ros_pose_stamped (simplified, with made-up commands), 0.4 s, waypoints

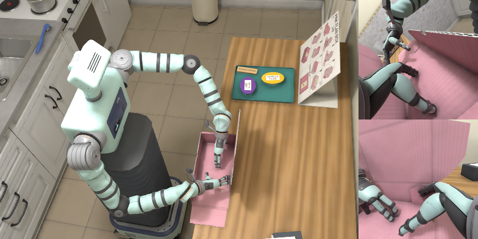R 500 -78 917, 8 78 -62, 100 -7 5, 81, tips 13 -10 103, 18 89 104, 3 88 106. L 484 43 873, 0 -2 -100, -3 100 -2, 81, tips 13 7 104, 18 -89 104, 3 -90 105. Base. Camera 694 -820 2454, -23 54 -81, 97 21 -13
right_pose: {position: {x: 0.4998, y: -0.0776, z: 0.9173}, orientation: {x: -0.648, y: -0.622, z: -0.336, w: 0.282}}
right_gripper: {position: 0.0806}
right_thumb: {thumb_x: 0.0131, thumb_y: -0.0103, thumb_z: 0.1033}
right_index: {index_x: 0.0178, index_y: 0.0888, index_z: 0.1044}
right_middle: {middle_x: 0.0029, middle_y: 0.0877, middle_z: 0.1058}
left_pose: {position: {x: 0.4845, y: 0.0427, z: 0.8734}, orientation: {x: -0.013, y: 1.000, z: -0.010, w: 0.000}}
left_gripper: {position: 0.0806}
left_thumb: {thumb_x: 0.0131, thumb_y: 0.0070, thumb_z: 0.1035}
left_index: {index_x: 0.0176, index_y: -0.0889, index_z: 0.1043}
left_middle: {middle_x: 0.0027, middle_y: -0.0900, middle_z: 0.1051}
base: {forward: 0.0000, left: 0.0000, turn_left: 0.000}

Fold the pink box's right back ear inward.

right_pose: {position: {x: 0.4741, y: -0.1386, z: 0.9240}, orientation: {x: -0.657, y: -0.620, z: -0.353, w: 0.243}}
right_thumb: {thumb_x: 0.0132, thumb_y: -0.0096, thumb_z: 0.1040}
right_index: {index_x: 0.0179, index_y: 0.0890, index_z: 0.1044}
right_middle: {middle_x: 0.0039, middle_y: 0.0907, middle_z: 0.1049}
left_pose: {position: {x: 0.4838, y: 0.0439, z: 0.8662}, orientation: {x: -0.013, y: 1.000, z: -0.001, w: -0.003}}
left_thumb: {thumb_x: 0.0141, thumb_y: 0.0050, thumb_z: 0.1035}
left_index: {index_x: 0.0175, index_y: -0.0889, index_z: 0.1045}
left_middle: {middle_x: 0.0023, middle_y: -0.0887, middle_z: 0.1064}
base: {forward: 0.0002, left: 0.0000, turn_left: 0.000}
